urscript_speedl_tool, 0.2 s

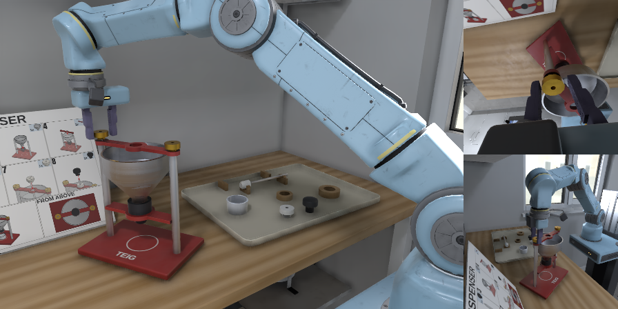R -277 188 739, 0 100 0, 76 0 66, 37. Base. Camera 441, 0 30 95, 100 -1 0

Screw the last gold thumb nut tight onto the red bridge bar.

speedl(in_tool([-0.032, 0.005, 0.001, 0.01, 0.00, -2.08]), a=5)
rq_move(125)
set_base([0.000, 0.000, 0.00])
